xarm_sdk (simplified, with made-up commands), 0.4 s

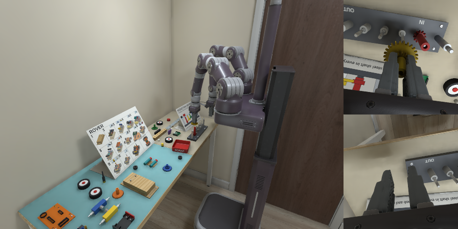R 286 -314 124, 0 0 -100, -1 100 0, 24. L 360 -133 122, 0 0 -100, 3 100 0, 13. Base. Camera -103 1026 684, 46 -80 -38, -87 -49 -1
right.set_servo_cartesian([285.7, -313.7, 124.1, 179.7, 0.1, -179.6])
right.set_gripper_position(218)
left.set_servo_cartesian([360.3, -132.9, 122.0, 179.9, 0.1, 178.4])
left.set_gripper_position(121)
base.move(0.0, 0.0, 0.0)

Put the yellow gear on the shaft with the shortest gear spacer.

right.set_servo_cartesian([285.5, -313.6, 124.3, 179.8, 0.1, -179.5])
left.set_servo_cartesian([339.2, -132.6, 110.8, 179.9, 0.2, 176.4])
left.set_gripper_position(0)
